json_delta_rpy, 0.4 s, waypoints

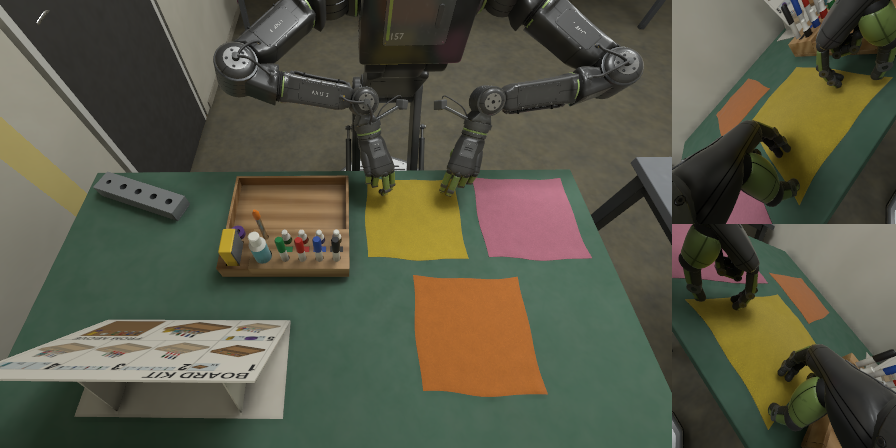R 382 -87 32, 0 0 -100, 93 38 0, 40, tips 15 19 124, 23 74 125, 7 74 125, -10 40 66, -22 39 60. L 386 100 33, 0 -1 -100, -93 37 0, 39, tips 15 -20 124, 24 -74 126, 6 -74 125, -10 -40 66, -21 -39 60. Base. Camera 952 -188 760, -51 -2 -86, 0 100 -2

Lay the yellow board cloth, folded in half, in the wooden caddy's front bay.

{"right": {"position": {"x": 0.1, "y": -0.5, "z": -1.5}, "thumb": {"thumb_x": 0.1, "thumb_y": -0.2, "thumb_z": 0.4}, "index": {"index_x": 0.5, "index_y": 0.4, "index_z": 0.3}, "middle": {"middle_x": 0.0, "middle_y": 0.8, "middle_z": 0.5}, "ring": {"ring_x": -0.1, "ring_y": -0.6, "ring_z": -0.5}, "little": {"little_x": 0.5, "little_y": 0.2, "little_z": -0.4}}, "left": {"position": {"x": 0.1, "y": 1.1, "z": -0.5}, "rotation": {"roll": 0.3, "pitch": -0.3, "yaw": 0.0}, "grip": 0.42, "thumb": {"thumb_x": -0.2, "thumb_y": 0.3, "thumb_z": -0.2}, "index": {"index_x": 0.3, "index_y": -0.1, "index_z": 0.0}, "middle": {"middle_x": 0.0, "middle_y": -0.2, "middle_z": 0.1}, "little": {"little_x": 0.3, "little_y": 0.0, "little_z": 0.1}}, "base": {"forward": -0.1, "left": 0.1, "turn_left": 0.0}}
